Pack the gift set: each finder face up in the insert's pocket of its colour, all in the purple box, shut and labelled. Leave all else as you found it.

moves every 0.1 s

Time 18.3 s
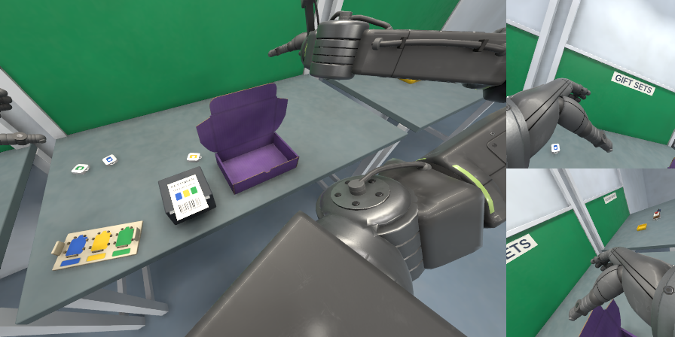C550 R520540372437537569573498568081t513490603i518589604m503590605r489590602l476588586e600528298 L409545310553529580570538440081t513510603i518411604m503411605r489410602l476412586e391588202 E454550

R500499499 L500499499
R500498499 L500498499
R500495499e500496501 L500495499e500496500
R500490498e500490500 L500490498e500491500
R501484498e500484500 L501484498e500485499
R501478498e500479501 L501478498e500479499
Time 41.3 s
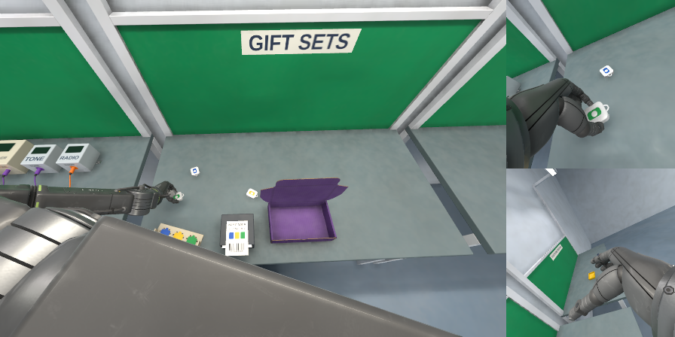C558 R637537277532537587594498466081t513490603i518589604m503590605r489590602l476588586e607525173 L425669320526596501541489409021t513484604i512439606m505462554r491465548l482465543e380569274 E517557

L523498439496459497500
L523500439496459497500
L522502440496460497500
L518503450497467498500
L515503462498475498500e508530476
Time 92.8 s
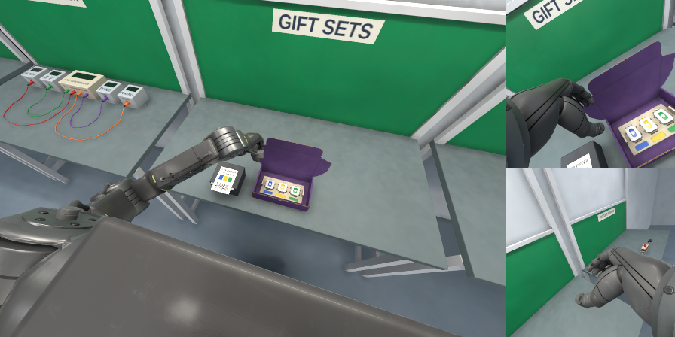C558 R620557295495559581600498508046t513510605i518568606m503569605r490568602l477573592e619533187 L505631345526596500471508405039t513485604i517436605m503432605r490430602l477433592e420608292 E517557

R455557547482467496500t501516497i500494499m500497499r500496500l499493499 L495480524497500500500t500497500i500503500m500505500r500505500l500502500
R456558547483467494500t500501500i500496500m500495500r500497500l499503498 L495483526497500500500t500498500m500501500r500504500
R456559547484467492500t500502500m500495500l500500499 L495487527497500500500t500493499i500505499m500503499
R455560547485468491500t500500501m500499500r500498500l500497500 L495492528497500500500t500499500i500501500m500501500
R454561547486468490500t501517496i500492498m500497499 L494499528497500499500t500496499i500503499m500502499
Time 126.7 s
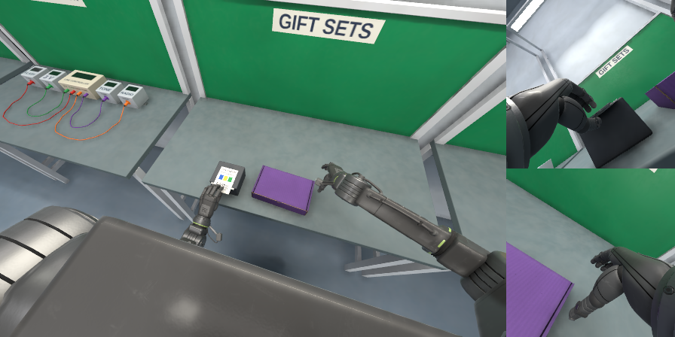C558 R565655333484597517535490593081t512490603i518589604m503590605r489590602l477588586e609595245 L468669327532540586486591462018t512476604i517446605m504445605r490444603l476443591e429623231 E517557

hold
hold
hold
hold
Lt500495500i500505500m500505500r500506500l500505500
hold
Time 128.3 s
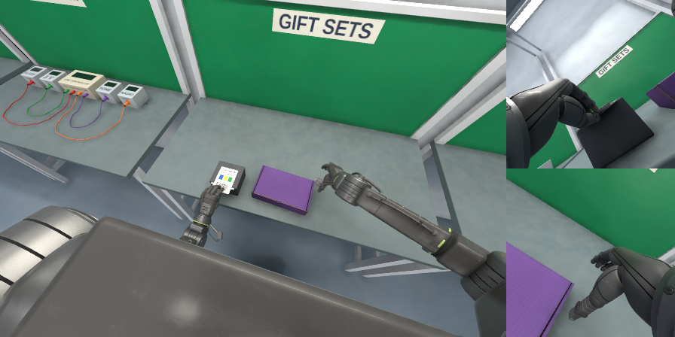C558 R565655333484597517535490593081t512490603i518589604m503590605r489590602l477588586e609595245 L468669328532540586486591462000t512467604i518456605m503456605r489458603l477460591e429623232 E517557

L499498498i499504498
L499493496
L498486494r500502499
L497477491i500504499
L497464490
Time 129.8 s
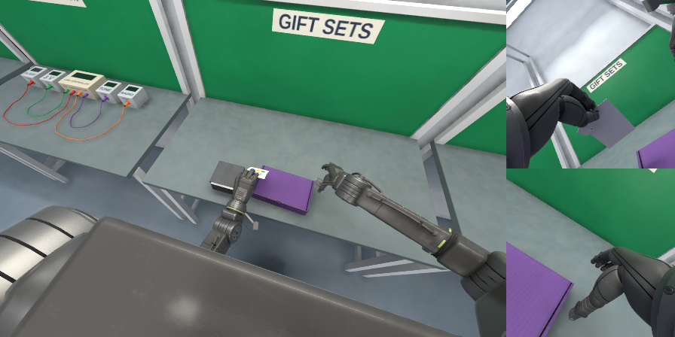C558 R565655333484597517535490593081t512490603i518589604m503590605r489590602l477588586e609595245 L502643329534544583483590459000t513466604i518456605m503457605r489460602l477460591e445624223 E517557

L573504506498503501500e539509527
L569506505498503501500e535507528
L561510504498503501500e530505529
L545514501i499506498e520504526
L525517499e508503521
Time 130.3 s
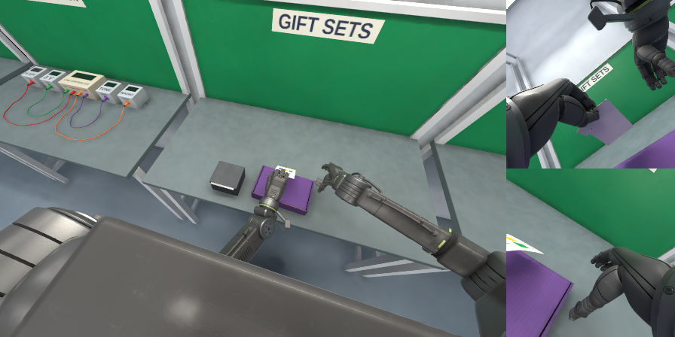C558 R565655333484597517535490593081t512490603i518589604m503590605r489590602l477588586e608595245 L528647331536546581481589458000t513466604i518456606m503457605r489460602l477460591e459627234 E517557

L509515498e500503514
L501510498e497502508
Le498501503
hold
hold
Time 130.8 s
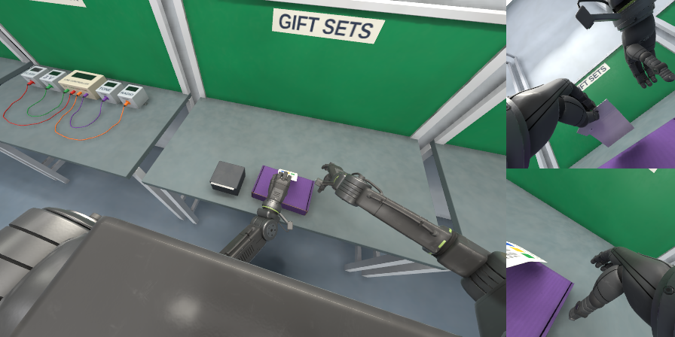C558 R565655333484597517535490593081t512490603i518589604m503590605r489590602l477588586e609595245 L531650331536546581481589458000t513466604i517456606m503457605r489460602l477460591e459627237 E517557

hold
Lt500493497
hold
hold
hold
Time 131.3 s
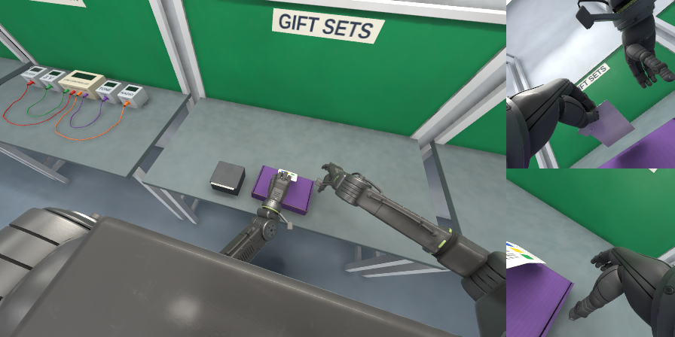C558 R565655333484597517535490593081t512490603i518589604m503590605r489590602l477588586e609595245 L531651331536547581481589458000t512466604i517457605m503457605r489460602l477460591e459627237 E517557

hold
hold
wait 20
Lt499493498
hold
hold
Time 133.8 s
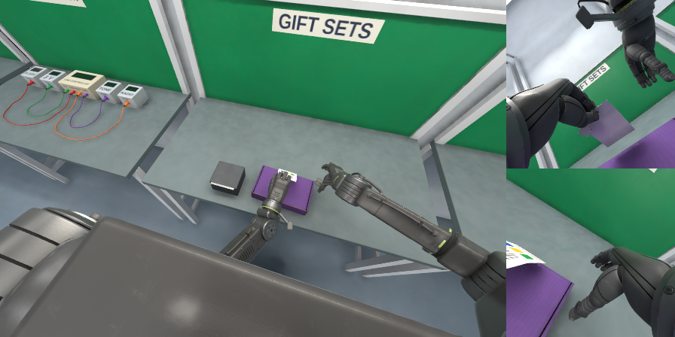C558 R565655333484597517535490593081t512490603i518589604m503590605r489590602l477588586e608595245 L531651331536547581481589458000t512466604i517457605m503457605r489460602l477460591e459627237 E517557

hold
hold
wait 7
R492501503t500508501i500493501m500497500r500498500l500498501 L499503498
R484502506t500513501i500487501m500491500r500492500l500494503 L498508497e496501506
R474505511t500515501i500485501m500488500r500489500l500492504 L498514495e492502510
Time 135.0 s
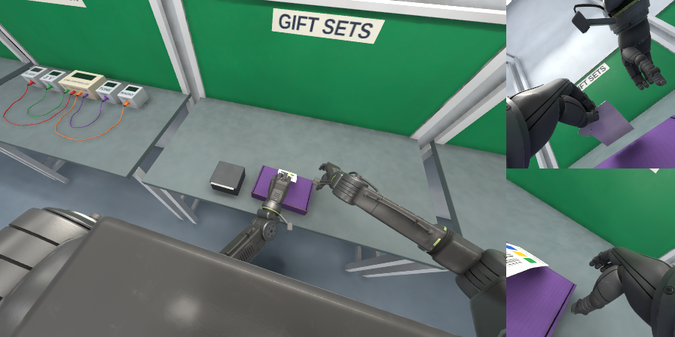C558 R563656334483597517535490593069t512499604i518579605m503584605r489584602l477584588e607596246 L531652331536546581481589458000t512466604i517457605m503457605r489460602l477460591e459627238 E517557

R467506514t500513500i500486500m500488500r500489500 L496518494e490503513
R462507516t500513500i500487500m500488500r500489500l500495503 L495521493e489503514
R460507517t500513500i500488500m500488500r500489500l500491502 L495521491e489502514
R460507516501501499500t500514500i500488500m500488500r500488500l500491502 L495521490e490502514
R461508515t500511500i500488500m500488500r500488500l500488501 L496521490e494501512
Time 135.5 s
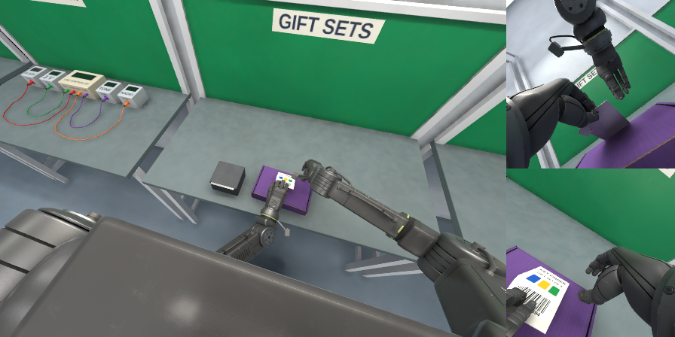C558 R550659340484597517535490593034t512517604i518561605m503567605r489568602l478571593e597602254 L530660328536546581481589458000t512466604i517457605m503457605r489460602l477460591e455628243 E517557

R466510512t500509500i500495500m500488500r500488500l499493499 L496522490e498501509
R471512509t500502500i500495500m500489500r500488500 L496521490e501500507
R477513505500500500500t500502500m500495500r500494500l499495499 L496518492e502500505
R481514502i500499500m500500499r500496500l500490500 L497514493e502500504
R484515501t501504499i500498499m500500499 Le502500502
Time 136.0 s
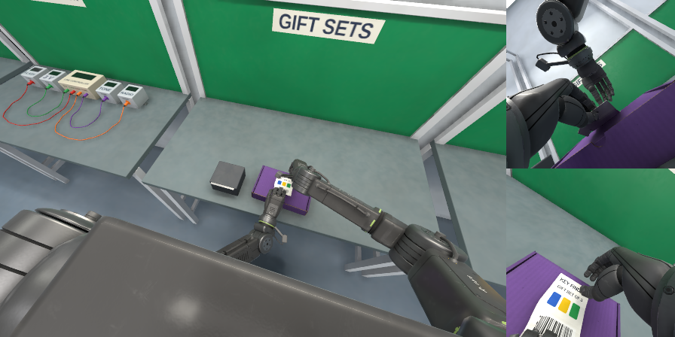C558 R538664344484597517536490593016t512525604i518553605m503554605r489553603l477557592e587606260 L529668324536546581481589458000t512466604i517457605m503457605r489460602l477460591e454628245 E517557

R485515501t501500500i500499500m500499500l500498500 L499504497
R488514500t501503499i500498499l500499500
R492512500i500498500
R496509500m500499500
R497508499
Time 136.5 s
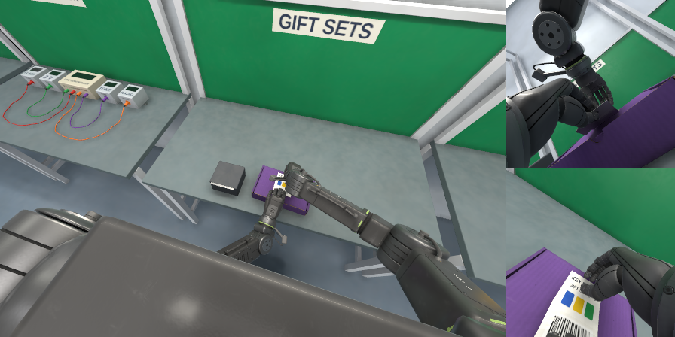C558 R534670345484597517536490593010t513528603i518550605m503553605r489553603l477555592e582608261 L529669324536546581481589458000t512466604i517457605m503457605r489459602l477460591e455628246 E517557

R499507499t499499500i500501500
R499507499t500501500i499500500
R499506499
R499504499i500499500
Rt499498501i501502500
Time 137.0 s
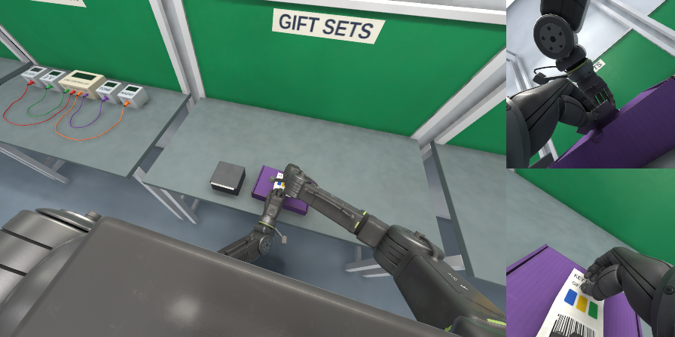C558 R534672345484597517536489593009t513529603i517550605m503552605r489552602l477555592e580609261 L529669324536546581481589458000t512466604i517457605m503457605r489459602l477460591e455629246 E517557

R500502499
Rr500501500
Rm500500501
Rt500498501
Lt500492497m500501500
R500503499t500497501 Lt500496499i500502499
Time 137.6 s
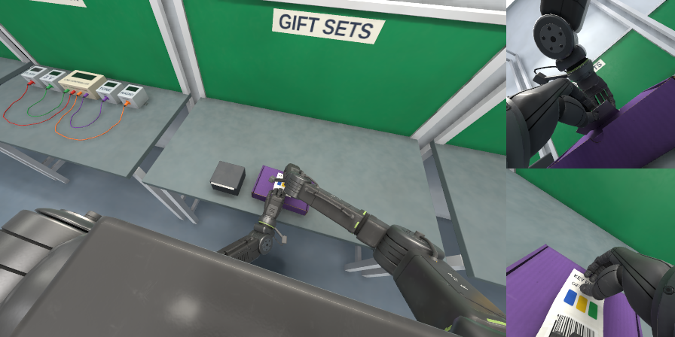C558 R534672345484597517536489593011t513528604i518552605m504552605r489553602l477555592e580609261 L529669324536546581481589458000t512466604i517457605m503457605r489459602l477460591e455629246 E517557

R500506499 L500499499t500501500i500501500m500500499
R500507499 L500498499i500499500m500499500r500499500l500499500
Lt500502500i500498500m500498500r500498500l500498500
Lt500502500i500497500m500497500r500497500l500497500
Rt499496501 L499499498t500502500i500496500m500497500r500496500l500496500
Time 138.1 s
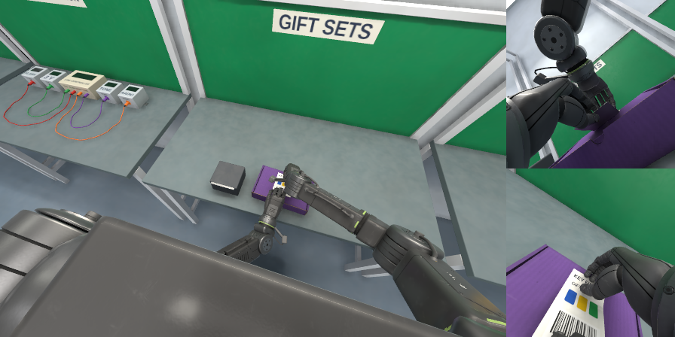C558 R534672345484597517536489593011t513528604i518552605m504552605r489553602l477555592e580609262 L529669324536546581481589458001t511469605i517456605m503455605r489458602l477459591e455629247 E517557

L498499497t501508500i500491500m500492500r500488500l499490500
Rt499496500m499501501 L497499495t501508499l500489500
Rt499495500 L497499493t501507499
L497499491t501504499l500494500
R500507498t499498500i500501500m500502501 L496499488m500499500l500497500
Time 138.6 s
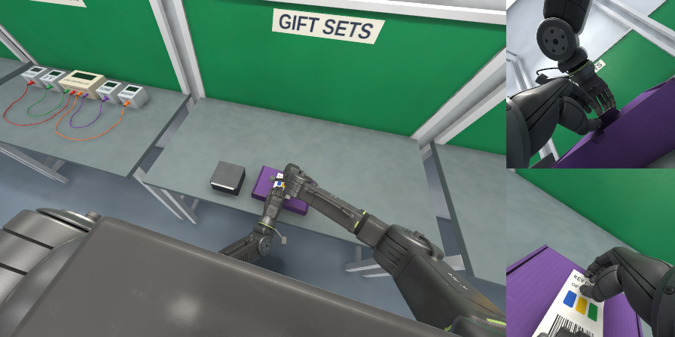C558 R534672345484597517536490593013t513525604i518552605m503550604r490552602l477555592e580609261 L528668323536546581481589458020t512479604i517446605m503447605r489446602l477446591e454628245 E517557

Rt500504500i499499500m500501501 L495499486t501500499
L495499484499500500500
Ri500499500 L495499483t502498500
L494498482
Rt500505499m500501500 L494498483t502498500
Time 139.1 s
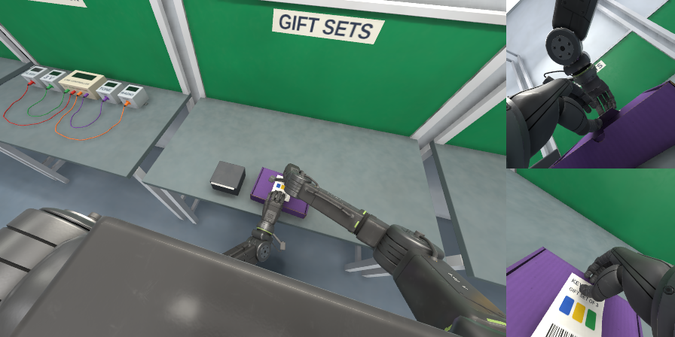C558 R534672345484597517536490593012t514526604i518551605m503550605r489553602l477555592e580609262 L527668318536547581481588457019t513478604i517446605m503446605r489446602l477444591e452628241 E517557

Rt499500500m500502500 L494499488t500497500
Rm500502501 L497500494
Rt498499501r500499500
hold
Rm500503501
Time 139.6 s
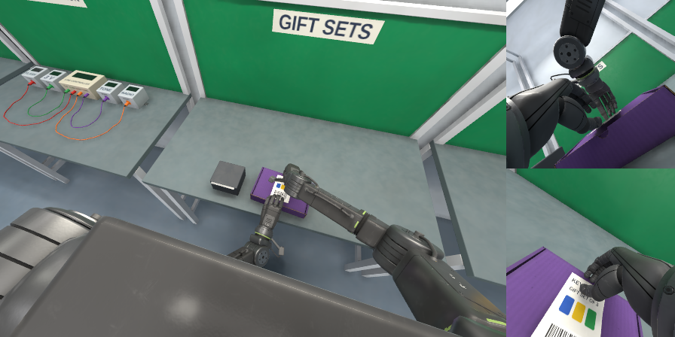C557 R534672345484597517536490593012t514527604i518551605m503551605r489552602l477555592e580609262 L525668315536547581481588457017t513475604i517446605m503446605r489446602l477444591e450628239 E517557

hold
Rt497499501
Rm501502501
L500501502
L500501503
hold
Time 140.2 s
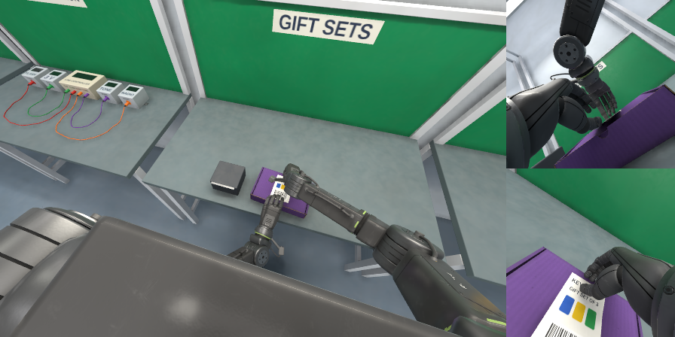C557 R534672345484597517536490593012t513527605i518551605m504553606r490552602l477555592e580609262 L525668315536547581481588457016t513475604i517446605m503446605r489446602l477444591e450628239 E517557

Rt497498500
Rm499501500
Rt496498500
Rm499500500
Rt496495501i500504501m500503501r500503500l500502500 L500500500
R502500500t496490500i500507500m500508500r500507500l500506500 L497497493
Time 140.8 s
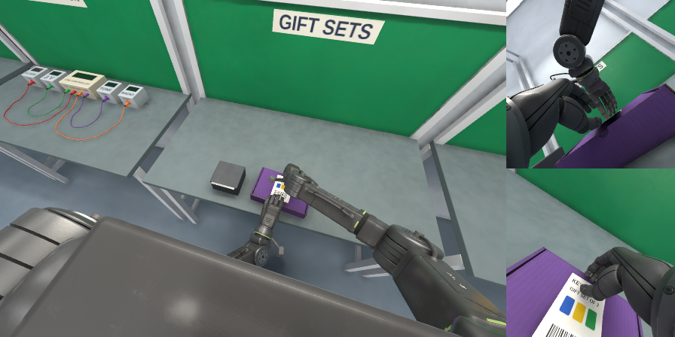C558 R534672345484597517536490593013t513527604i518552605m503553605r489553602l477555592e580609262 L525668315536547581481588457016t513475604i517446605m503446605r489446602l477444591e450628239 E517557

R501493499t496489500i500506500m500509500 L492494485500501500500
R498489491502500504500t496488501m500508500e511499493 L480488479
R493487480504500508500t498491500m500501500e517502485 L467483477
R489488470505499512500t502500500m500498500e519505477 L455481483e453489481
R487490467505499513500t503504500m500497500e517508472 L448481491
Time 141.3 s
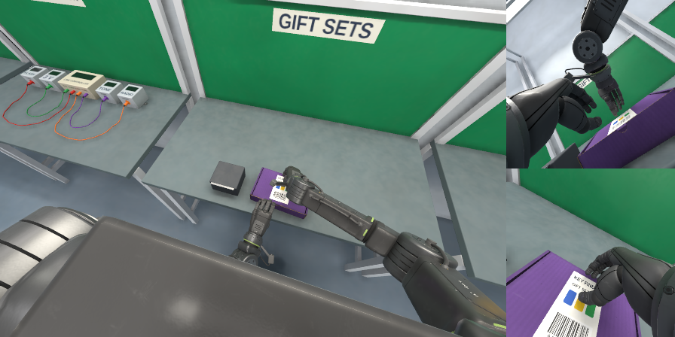C558 R531668339476595520536489593031t511516604i518558605m503560605r489559602l477561592e584609257 L514662308537547580480588457016t513475604i517446605m503446605r489446602l477444591e439625230 E517557

R486494467505499513500m500498500e513509471 L445481499
R487499469504500511500e510509472 L445482503
R489505474503500508500e505508478 L452484504
R493509481 L461486502
R496511489t500501500 L475491501501500500500
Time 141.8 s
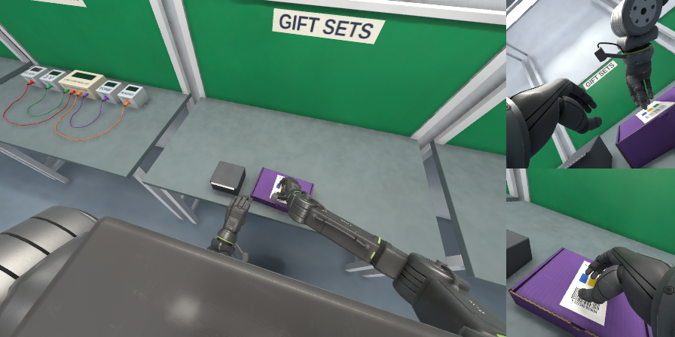C558 R527668329465590525537490592026t512519605i518558605m503559605r489559602l477561592e588613247 L496656309537547580480588457016t513475604i517446605m503446605r489446602l477444591e421619228 E517557

R498512494
R499510498
R500508499
R500505499501500499500
R500504498503500499500
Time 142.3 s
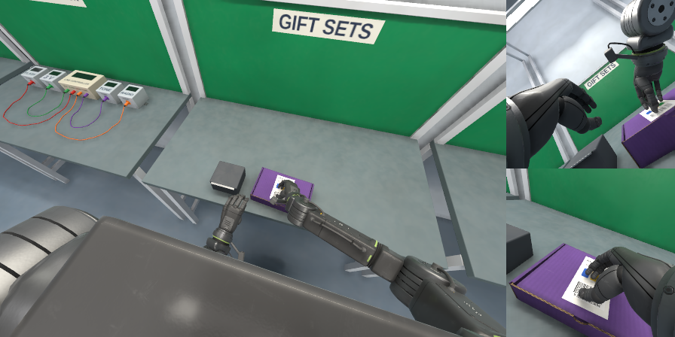C558 R526671328465590525537489592026t512520605i518558605m503559605r490559601l477561592e587614246 L493655309537547580480588458016t513475604i517446605m503446605r489446602l477444591e418618228 E517557

R499504497506500498500
R499504497508500497500r499500501
R499503498507500497500
Rr499500501
R500503500t500499500
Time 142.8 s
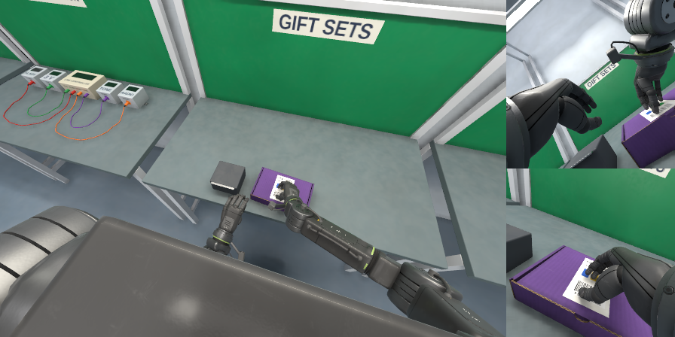C558 R526672328468589533536480591025t513521604i518558605m503559605r489560602l477561592e585616243 L493655309537547580480588458016t513475604i517446605m503446605r489446602l477444591e418618228 E517557

R500503500501500500500
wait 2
Rt500498500
Rr500499500
hold
L499500499
Rt500498501
hold
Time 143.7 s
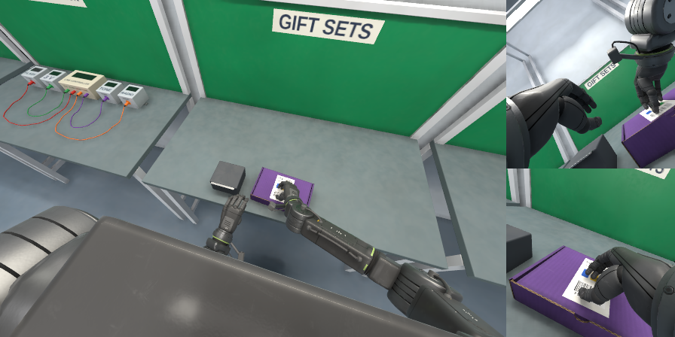C558 R526672328468589533536479591025t513520604i518558605m503559605r489559602l477561592e585617243 L493655309537547580480588458016t513475604i517446605m503446605r489446602l477444591e418618228 E517557

L500499499
hold
Rt499497501
L500500500
R500496500499500500500t499491500i500506500m500505500r500505500l500505500 L498499500t500505500i501495500m500494500r500495500l500494500
R501483500497500501500t499484500i500511500m500511500r501508500l500510500 L495497501t500511500i501489500m500489500r500490500l500489500
R509469494497500501500t499479499i500512500m500512500r500513500l500511500e522487501 L491493502t500516500i500484500m500486500r501489501l500485500
R526460481497500501500t500490500i500508500e539479489 L487489502t500514500i500487500m500487500r500488500l501489500
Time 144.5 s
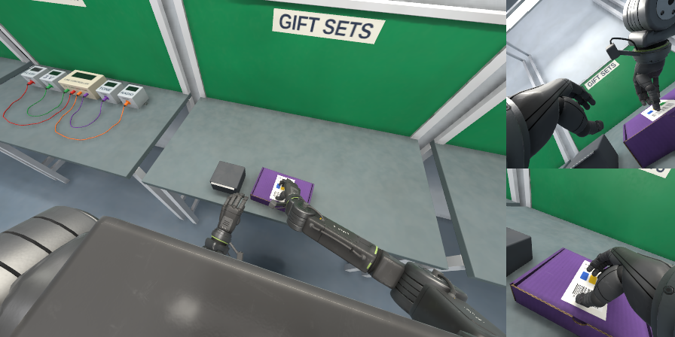C558 R527668327467589531537482591048t512507605i518568605m503568605r490567603l477570592e588615243 L491654309537547580480588457036t513485604i518436606m503436605r489437602l477433592e417617227 E517557

R543460466498500501500t501499500l500504500e552472473 L484486501r500491500
R555464456e557466460 L482484501r500494500
R561467451t500503500e557460452 L481484501l500499500
R562470450l500501500e554453449 L481484503r500499500
R558473453t500501500l500500499e547450451 L482486503l500499500
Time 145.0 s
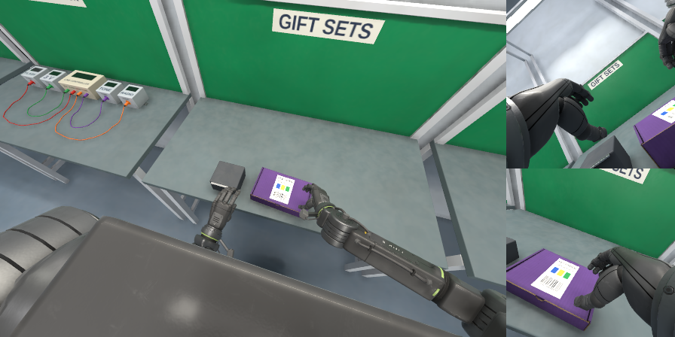C558 R547653311466589530537483591053t513506605i518571605m503572605r489573602l477574592e609601228 L484648310537547580480588457053t513494604i518428606m503428605r490428602l477427592e410613226 E517557

R548477461 L485488503l500499500
R535483471 L489492501
R520490484l500501500 L493495501
Rl500501500
hold
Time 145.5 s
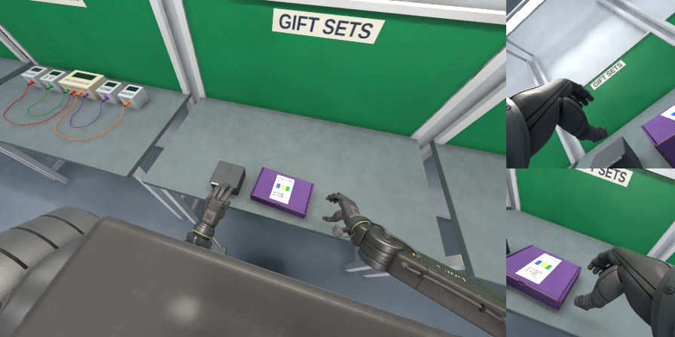C558 R561646301466589530537483592053t513506605i518571605m503572605r489573602l477572592e619588217 L480645311537547580480588458053t513494604i518428606m503428605r490428602l477426592e407610226 E517557

R500500499l499502499
hold
hold
Rl500501500
Rl500503499
R500501500l500501499 L500500498
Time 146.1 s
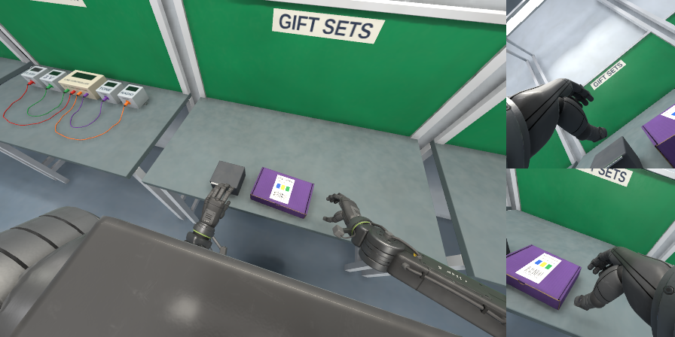C558 R561646300466589530537484592052t513506605i518571605m503572605r489573602l477572593e619588216 L480645311537547580480588458053t513494604i518428606m503428605r490428602l477426592e407610226 E517557

Rl500502499
Rl499501500
Rl499501500 L499499499
hold
Rl500502499
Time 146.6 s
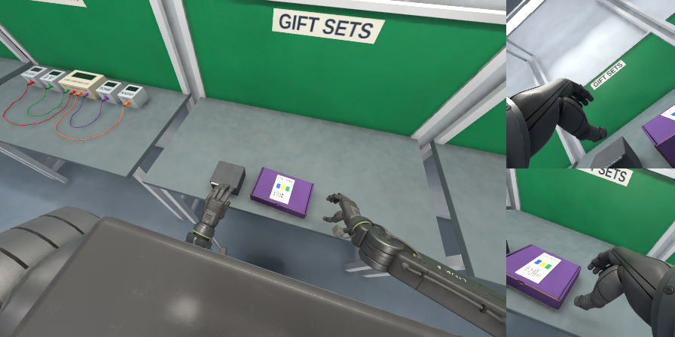C558 R561647300466589530537484592052t513506605i518571605m503572605r489573602l477572593e619588216 L480645311537547580480588458053t513494604i518428606m503428605r490428602l477426592e407610226 E517557

Rl500502499
hold
Rl500501500
Rl500501500
hold
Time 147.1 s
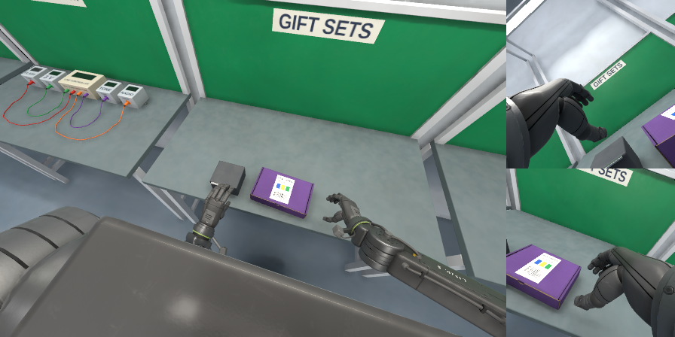C558 R561647300466589530537484592052t513506605i518571605m503572605r489573602l478571593e619588216 L480645311537547580480588458053t513494604i518428606m503428605r490428602l477426592e406610226 E517557

Rl499502499
hold
hold
Rl500501500
Rl500501500
hold
Rl499502499
hold
hold
Rl500501500
hold
hold
Rl499502499
Rl499502499
hold
Rl500501500
hold
hold
Rl500502499
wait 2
Rl499501500
Rl499501500
hold
Rl500502499
done
